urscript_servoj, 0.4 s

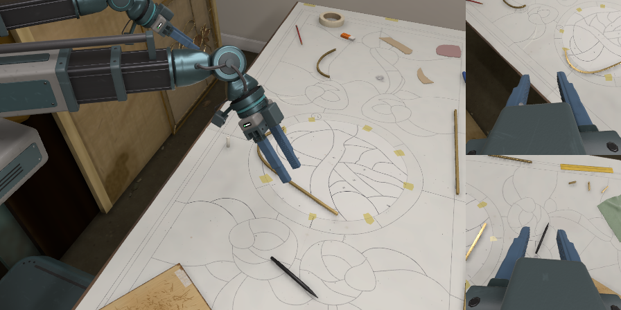R joints 57 64 64 -32 -64 43, 300 -765 294, -16 -63 -76, -99 10 13, 40. L joints -43 97 132 2 -45 1, 635 -377 308, 51 -50 -70, -67 -74 5, 40. Torso joints 747. Camera -261 -882 881, 66 28 -70, 39 -92 0
servoj([0.9973, 0.064, 0.064, -0.5581, -1.1124, 0.7590]) # right
rq_move(128) # right
servoj([-0.7443, 0.097, 0.132, 0.0346, -0.7787, 0.0185]) # left
rq_move(128) # left
set_torso([0.747])

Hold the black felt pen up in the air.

servoj([1.0341, 0.068, 0.068, -0.6800, -1.1213, 1.0321]) # right
servoj([-0.8507, 0.108, 0.142, -0.0014, -0.6528, 0.0067]) # left
